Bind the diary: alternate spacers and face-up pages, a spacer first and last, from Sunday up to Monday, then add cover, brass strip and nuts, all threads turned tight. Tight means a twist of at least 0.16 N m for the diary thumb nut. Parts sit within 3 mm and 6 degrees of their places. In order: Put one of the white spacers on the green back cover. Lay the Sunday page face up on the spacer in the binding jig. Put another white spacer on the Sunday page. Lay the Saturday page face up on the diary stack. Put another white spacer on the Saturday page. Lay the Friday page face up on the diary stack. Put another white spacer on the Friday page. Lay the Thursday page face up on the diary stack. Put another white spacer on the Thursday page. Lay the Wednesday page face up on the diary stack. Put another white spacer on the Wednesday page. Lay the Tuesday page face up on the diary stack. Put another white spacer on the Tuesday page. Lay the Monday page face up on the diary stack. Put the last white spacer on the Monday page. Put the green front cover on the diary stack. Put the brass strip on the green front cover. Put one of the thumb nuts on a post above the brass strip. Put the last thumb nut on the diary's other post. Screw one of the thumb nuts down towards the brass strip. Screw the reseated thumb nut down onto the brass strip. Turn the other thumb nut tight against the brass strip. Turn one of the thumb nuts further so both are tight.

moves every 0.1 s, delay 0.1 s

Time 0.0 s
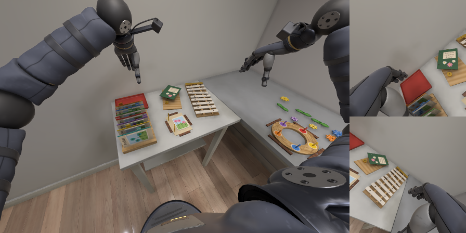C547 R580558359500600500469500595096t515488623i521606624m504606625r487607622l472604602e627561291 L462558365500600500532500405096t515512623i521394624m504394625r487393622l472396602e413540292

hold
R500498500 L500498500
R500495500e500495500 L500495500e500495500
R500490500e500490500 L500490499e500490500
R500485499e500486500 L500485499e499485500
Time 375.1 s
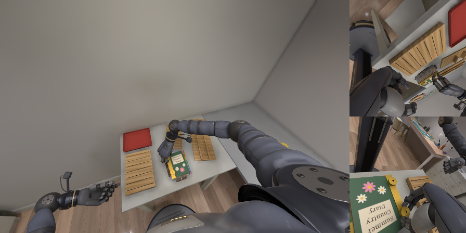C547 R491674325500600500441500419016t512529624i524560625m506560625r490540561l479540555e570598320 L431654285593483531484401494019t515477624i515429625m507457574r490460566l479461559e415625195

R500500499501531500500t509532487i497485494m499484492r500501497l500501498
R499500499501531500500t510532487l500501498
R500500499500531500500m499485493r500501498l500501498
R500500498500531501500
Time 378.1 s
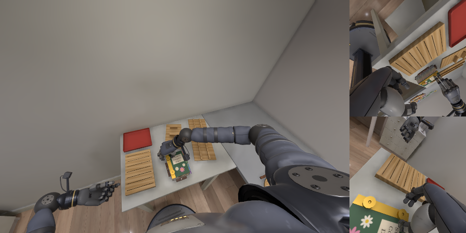C547 R491670324501600500401501483036t515521624i524572625m506572625r490540566l478539559e587596315 L431654285593483531484401494019t515477624i515429625m507457574r490460566l479461559e415625195

R500499501499464500500
R500499501499463500500
R500499501500464500500
R500500501500466500500e470497511
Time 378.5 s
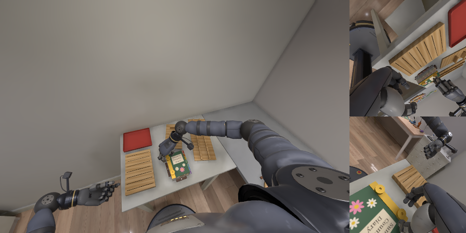C547 R491669324500600500421500438036t515521624i524572625m506572625r490540566l478539559e579595319 L431654285593483531484401494019t515477624i515429625m507457574r490460566l479461559e415625195

R500500501500471500500
R500500500500479500500
R500500500500488500500
R500499500500495500500
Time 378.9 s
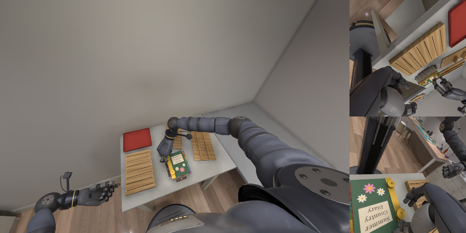C547 R491669325500600500453500412036t515521624i524572625m506572625r490540566l478539559e568594323 L431654285593483531484401494019t515477624i515429625m507457574r490460566l479461559e416625195

hold
hold
hold
R500505500
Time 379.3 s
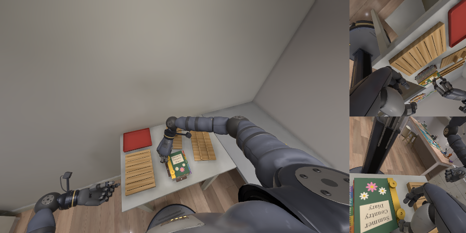C547 R491669325500600500458500409036t515521624i524572625m506572625r490540566l478539559e567594323 L431654285593483531484401494019t515477624i515429625m507457574r490460566l479461559e415625195

R500510500
R500512499
R500511500
R500507499
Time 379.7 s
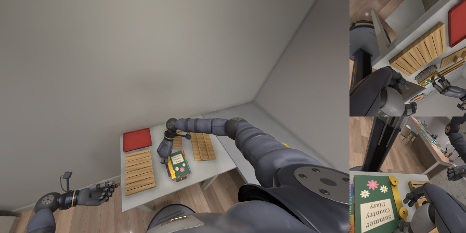C547 R491673325500600500457500410036t515521624i524572625m506572625r490540566l478539559e566596322 L431654285593483531484401494019t515477624i515429625m507457574r490460566l479461559e415625195

Rt500503501i500496500m500496500
R500500500t500504501i500495500m500495500
Rt500504500i500495500m500495500
Rt500506500i500495500m500495500
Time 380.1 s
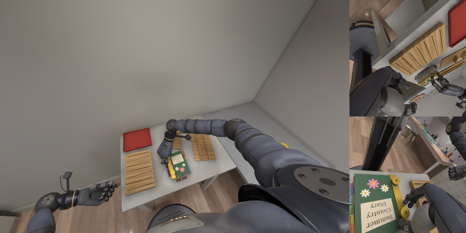C547 R491674325500600500457500410029t515524625i524568625m506568625r490540566l478539559e565597322 L431654285593483531484401494019t515477624i515429625m507457574r490460566l479461559e415625195

Rt500505500i500495500m500495500
Rt500505500i500495500m500495500
Rt500499500i500495500m500495500
Ri500499500m500495500
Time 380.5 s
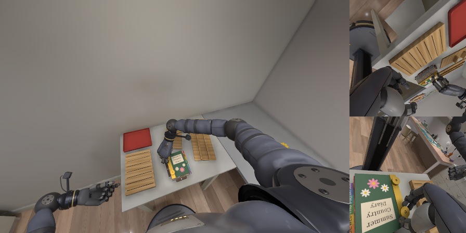C547 R491674325500600500457500410020t515527625i524562626m506562626r490540566l478539559e565597322 L431654285593483531484401494019t515477624i515429625m507457574r490460566l479461559e415625195

Rt501508498i499497499m500497499
Rt502523493i498491497m500493496r500500498l501501498
Rt503528491i498488496m499490495r500500497
Rm499490495r500500497l501501497
R500500499500502500500t503525492i498487496r500500497
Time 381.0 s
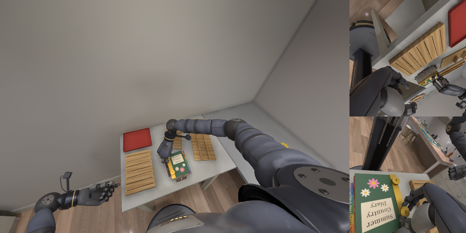C547 R491674325500600500457500410017t515529624i524562626m506560625r490540564l479540557e565597321 L431654285593483531484401494019t515477624i515429625m507457574r490460566l479461559e415625195

R500500499500512500500r500500497l500500498
R500500499500524500500r500500497l500500498
R500500499500530500500t504528490i498486495m500489495r500500497l500500498e527499494
R500500499500531500500t506526490i498488495r500501497l500501498
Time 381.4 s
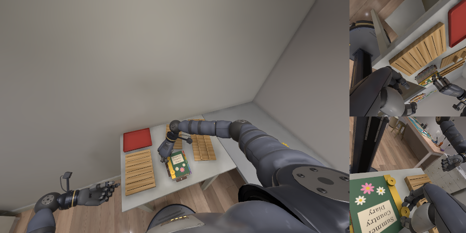C547 R491674325500600500437500422016t512529624i524560626m506560625r490540560l479540554e570597320 L431654285593483531484402494019t515477624i515429625m507457574r490460566l479461559e416625195

R500500499500531500500t509529489i497487495m500487494r500501497l500501498
R499500499500531500500t510532487i497486495m499485493l500501498
R499500499501532500500t512534486i497485494m498484492r500501498
R500499499501532500500t515534486m498483492l500501499
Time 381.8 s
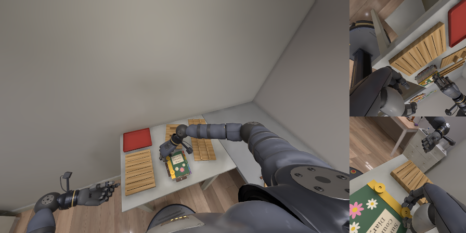C547 R491674324501600500409501457014t506530623i524558625m507561625r490541557l478541552e580597317 L431654285593483531484401494019t515477624i515429625m507457574r490460566l479461559e415625195

R500499500500532500500t518533486i497488495m499482491r500501499
R499500499500530501500t521533486r500502499
R499500499500519501500
R500499499500508500500t525531486i497487494
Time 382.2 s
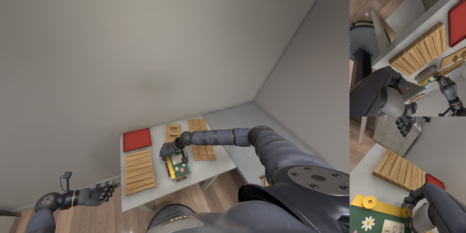C547 R491674324500600500400500499011t501533622i524557625m505560625r490543556l478542551e587598313 L431654285593483531484401494019t515477624i515429625m507457574r490460566l479461559e415625195

Rt527532486
hold
Rt518525492i497489496m500487494
Rt508508499i498496499m500496498
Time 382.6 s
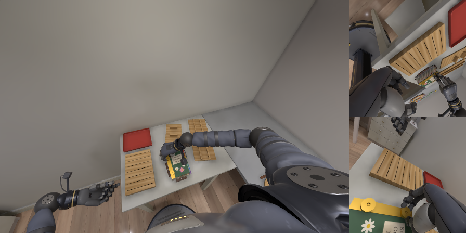C547 R491674324500600500400500501010t501534622i525557624m505560625r490543556l478542551e588598312 L431654285593483531484401494019t515477624i515429625m507457574r490460566l479461559e415625195

Rt500499500i499501500m500501500
R500500499t501498500i499503500m500502500
Rt501497500i500504500m500502500
Rt502497500i500504500m500503500
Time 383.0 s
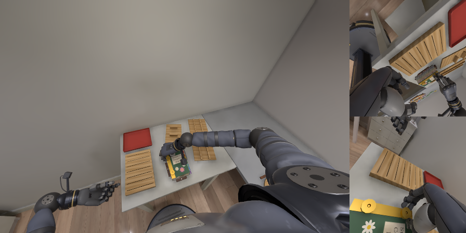C547 R491674324500600500400500502016t499530622i525560625m505563625r490543556l478542551e588599312 L431654285593483531484401494019t515477624i515429625m507457574r490460566l479461559e415625195

Rt509490502i500511501m500510500r500498504l501498502
Rt514489502i499510501m501508500l500499503
Rt511494502r500498506l501498505
Rt506499501i499503500l500499503
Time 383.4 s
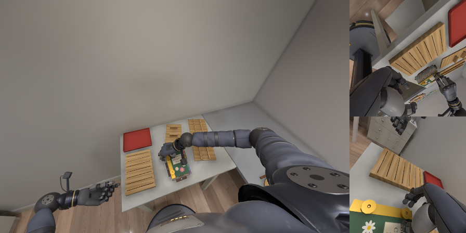C547 R491674324500600500400500502035t511520624i525570625m506571625r490541559l478541553e588599312 L431654285593483531484401494019t515477624i515429625m507457574r490460566l479461559e415625195

Rr500500504
Rt501501500r500500502l500500502
R500500500t501501500r500500502
Rr500500502
Rl500500502
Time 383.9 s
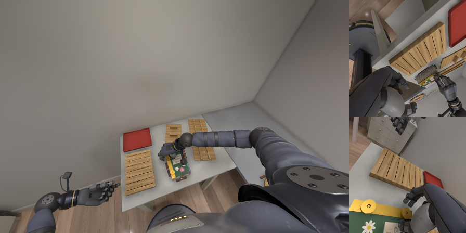C547 R491674324500600500400500502036t515521624i524572625m506572625r490541565l478540558e588599312 L431654285593483531484401494019t515477624i515429625m507457574r490460566l479461559e415625195

R500499500
R500492500500499500500
R500485499500496500500l501500501
R502486495500484500500
R503491492500472500500
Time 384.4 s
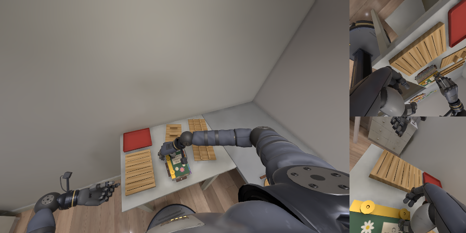C547 R491671324500600500400500500036t515521624i524572625m506572625r490541566l478539559e589597313 L431654285593483531484401494019t515477624i515429625m507457574r490460566l479461559e415625195

R503494491500464500500
R503495489499459500500
R503496488499457500500
R503496488500457500500
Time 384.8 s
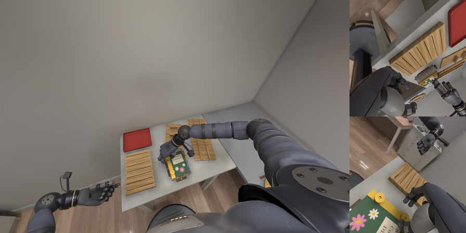C547 R492668320500600500412500452036t515521624i524572625m506572625r490541566l479539560e584592318 L431654285593483531484401494019t515477624i515429625m507457574r490460566l479461559e415625195

R504498488500458500500
R504499488500458499500
R504500488500458499500e467498510
R503500489500458500500e466496510
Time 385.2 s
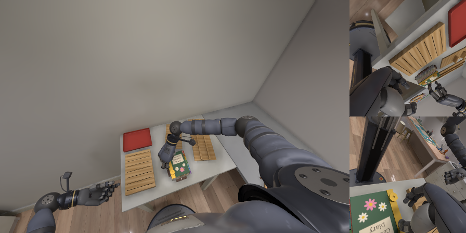C547 R494667315500600500457500410036t515521624i524572625m506572625r490541566l479539560e573593322 L431654285593483531484401494019t515477624i515429625m507457574r490460566l479461559e415625195

R503501489499458500500e467497507
R504502488500458499500e467498505
R504503488500458499500e468497504
R504503488500459500500
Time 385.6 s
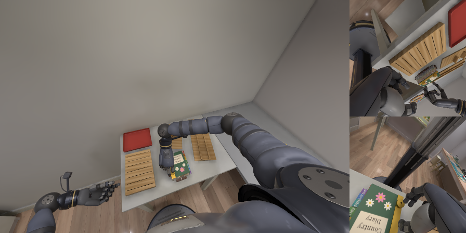C547 R496668310500600500518500402036t515521624i524572625m506572625r490541566l479539560e559592325 L431654285593483531484401494019t515477624i515429625m507457574r490460566l479461559e416625195

R503503489500462500500
R503504491500466500500
R502505494500476499500
R501507496500486499500
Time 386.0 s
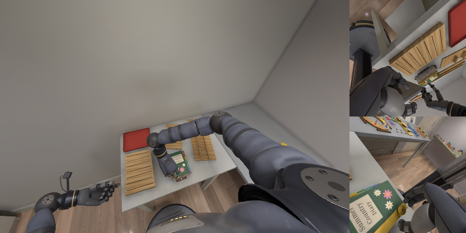C547 R497669305500600500568500427036t515521624i524572625m506572625r490541566l479539560e549591326 L431654285593483531484402494019t515477624i515429625m507457574r490460566l479461559e416625195

R501510498500494500500
R501511499
R501507500
hold
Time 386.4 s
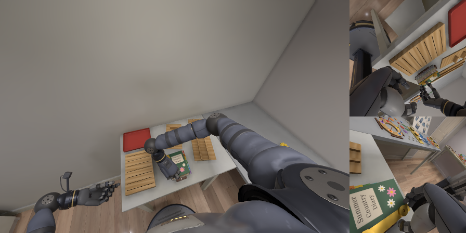C547 R498673304500600500577500437036t515521624i524572625m506572625r490541566l479539560e545592325 L431654285593483531484401494019t515477624i515429625m507457574r490460566l479461559e416625195

R500500500
hold
Rt500504500i500496500m500496500
R500500500t500512500i500488500m500488500
Rt500512500i500488500m500488500
Rt500501500i500499500m500499500
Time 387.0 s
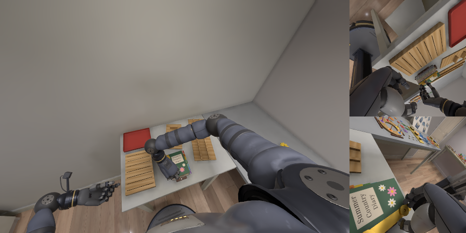C547 R498673304500600500577500436026t515526624i524567626m506567626r490541566l479539560e545593325 L431654285593483531484401494019t515477624i515429625m507457574r490460566l479461559e415625195

Rt501504498i499498498m500500498r500500499l500500499
Rt502513495i498494497m500496497r500500497l500500497
R499500500500501500500t502518494i498491497m500493497
R500500500500506500500t502515495i498490497m500493497r500500497l501500497
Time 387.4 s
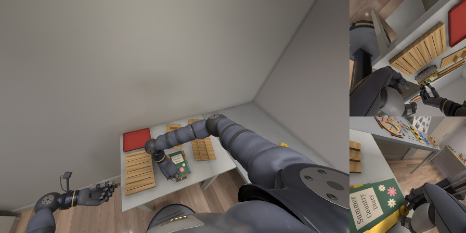C547 R498673304500600500577500436018t515531623i524565625m506563625r490541564l479539558e545593325 L431654285593483531484401494019t515477624i515429625m507457574r490460566l479461559e415625195

R500500500500513500500t502513496i499489497m500492497r500500497
R500500500500522500500t501510497i499491498m500494498l501501498e513500501
R500500500500530500500r499500497l500500498
R501499500500534500500l500500498
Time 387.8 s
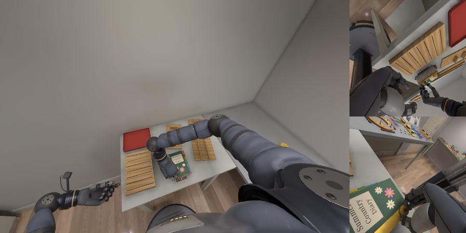C547 R497674304501600500564500423017t515532623i524565625m507562624r491541561l479540555e549593325 L431654285593483531484401494019t515477624i515429625m507457574r490460566l479461559e415625195

R501500500500536500500m499495498r500501497l500500498
R501500500500537501500
R501500499500537501500t502512497r500501498l500501498
R500500499500536500500e533501494
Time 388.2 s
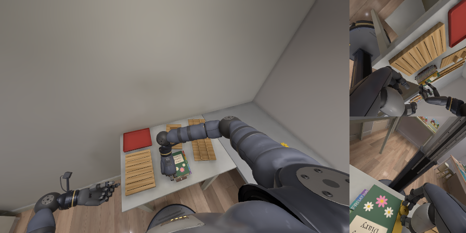C547 R498673305501600500516500401017t514531623i524564625m506562624r490541558l479540553e561595323 L431654285593483531484401494019t515477624i515429625m507457574r490460566l479461559e415625195

R500500499500536500500t503513496r499501499
R500500499500536500500i499494498l500501499
R500500498500536500500t503514496i499493498r500501499
R500500498500537501500t503516495i499492497m500495498
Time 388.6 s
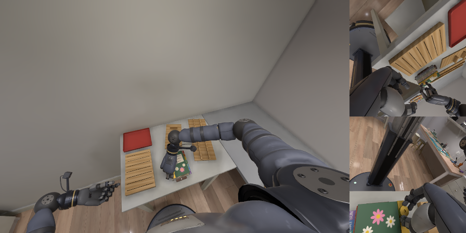C547 R498673305501600500463500407017t514531624i524564625m506562624r490542556l478541551e575596320 L431654285593483531484401494019t515477624i515429625m507457574r490460566l479461559e415625195

R500500498500537501500t504518494i499491497m500494498
R500500498500536500500t504519494i498491497m500493497e527497488
R500500497500536500500t505519494
R499500497500536500500
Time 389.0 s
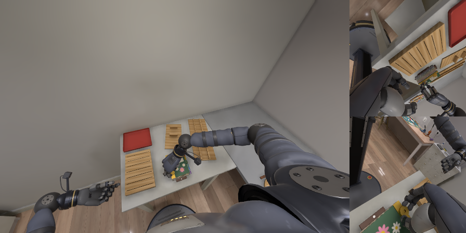C547 R498673305501600500420501440016t513531624i524563625m506561624r490543556l478542551e587596314 L431654285593483531484401494019t515477624i515429625m507457574r490460566l479461559e415625195

R499500497501536500500
R499500496501537500500
R499500496500537501500
R499500497500536501500
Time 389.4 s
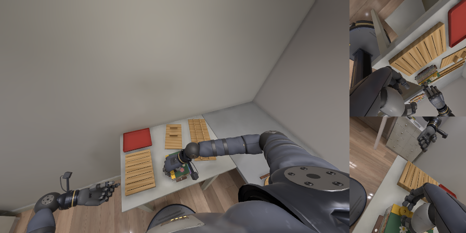C547 R498673304501600500401501490016t513531624i523563625m506561624r490543556l478542551e596599305 L431654285593483531484401494019t515477624i515429625m507457574r490460566l479461559e415625195

R498500497501537500500
R498500497501537500500
R498500497501537500500
R498500498501537500500t507519493
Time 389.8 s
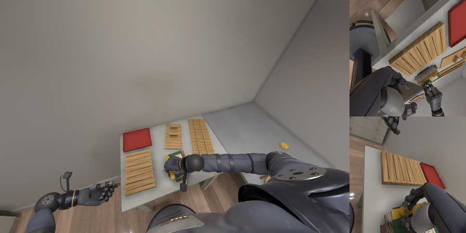C547 R498673304500600499409500542016t513531624i523563625m506562624r490543556l478542551e599611289 L431654285593483531484401494019t515477624i515429625m507457574r490460566l479461559e415625195

R498500498501538499500
R499500498501538499500
R499501498501537499500
R498501499500537499500t505517494i499489496e466522466
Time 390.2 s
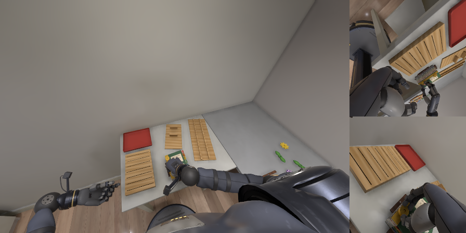C547 R498673304500600500445500583016t515532623i524564625m506562624r490543556l478542551e592623271 L431654285593483531484401494019t515477624i515429625m507457574r490460566l479461559e415625195

R498501499500537499500
R499501500501537499500
R499500500501537499500
R498500500500536499500e457510478
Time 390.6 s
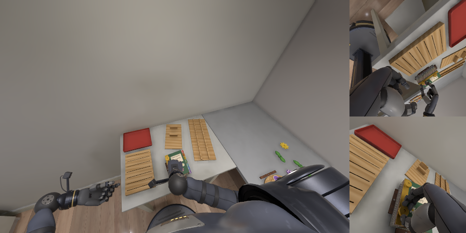C547 R498673304500600500495500600016t515532623i524563625m506562624r490543556l478542551e577631257 L431654285593483531484401494019t515477624i515429625m507457574r490460566l479461559e415625195

R498500500500534499500
R499500500500527499500
R499500500500519499500t504514496i498493498m500495498
R499500500500510499500t501505499i499498499m500498499
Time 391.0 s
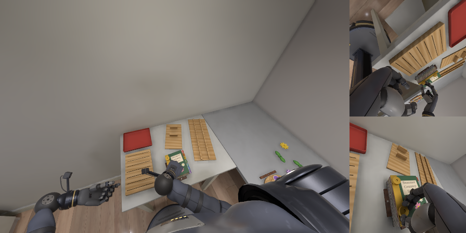C547 R498673304500600500542500591015t514532623i524563625m506562624r490543556l478542551e562634249 L431654285593483531484401494019t515477624i515429625m507457574r490460566l479461559e416625195

Rt500499500i500501500m500501500
Rt501498500i501502500m500502500
Rt502497500i500503500m500503500
Rt502496500i500504500m500503500
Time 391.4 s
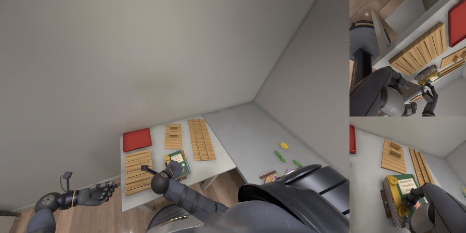C547 R498673304500600500549500587020t513530623i524565625m506564624r490543556l478542551e558634248 L431654285593483531484401494019t515477624i515429625m507457574r490460566l479461559e415625195

Rt501493500i500506500m500506500r500500503l500498504
Ri500504500m500507500r500499504l500499503
Rt500496501r500498507l501498505
Ri499501501m500502501r500499504l501499503
